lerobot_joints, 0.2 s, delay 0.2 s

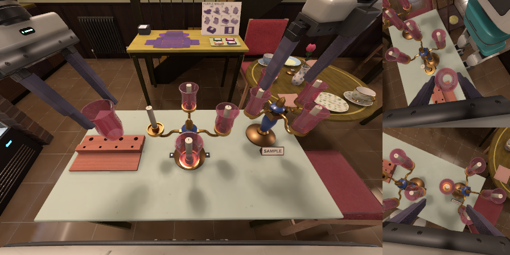R joints 119 50 -93 96 -73 100 33, 473 -252 357, 14 4 -99, 27 -96 0, 128. L joints 108 61 -81 108 -55 97 -50, 374 206 339, -10 -36 -93, -97 25 0, 69. Torso joints 348. Base. Head 0 50. Camera 147 0 553, 64 0 -77, 0 -100 0
{"right_j1.pos": 119.5, "right_j2.pos": 50.0, "right_j3.pos": -92.8, "right_j4.pos": 96.3, "right_j5.pos": -72.9, "right_j6.pos": 100.3, "right_j7.pos": 32.5, "right_grip.pos": 100, "left_j1.pos": 108.4, "left_j2.pos": 60.9, "left_j3.pos": -81.2, "left_j4.pos": 107.8, "left_j5.pos": -55.1, "left_j6.pos": 97.1, "left_j7.pos": -49.6, "left_grip.pos": 54, "t1.pos": 348.0, "forward.pos": 0.0, "left.pos": 0.0, "turn_left.pos": 0.0, "pan.pos": 0.0, "tilt.pos": 50.0}

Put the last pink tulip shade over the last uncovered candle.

{"right_j1.pos": 119.5, "right_j2.pos": 49.9, "right_j3.pos": -92.8, "right_j4.pos": 96.3, "right_j5.pos": -72.9, "right_j6.pos": 100.3, "right_j7.pos": 32.6, "right_grip.pos": 100, "left_j1.pos": 112.6, "left_j2.pos": 44.9, "left_j3.pos": -79.0, "left_j4.pos": 91.1, "left_j5.pos": -54.1, "left_j6.pos": 101.6, "left_j7.pos": -46.9, "left_grip.pos": 50, "t1.pos": 348.0, "forward.pos": 0.0, "left.pos": 0.0, "turn_left.pos": 0.0, "pan.pos": 0.0, "tilt.pos": 50.0}
